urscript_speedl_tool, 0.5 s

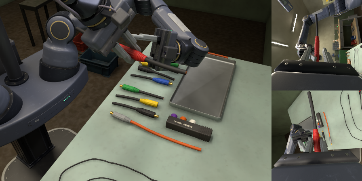R -7 307 477, 49 84 25, -54 51 -67, 21. L -4 328 541, -84 -34 -42, -18 91 -38, 42. Camera 640, 0 66 75, 100 -1 0

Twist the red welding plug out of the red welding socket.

speedl(in_tool([0.001, 0.020, 0.002, 0.67, 0.11, 0.19]), a=5) # right
rq_move(255) # right
speedl(in_tool([0.000, 0.000, -0.002, -0.01, 0.01, 1.91]), a=5) # left
rq_move(159) # left
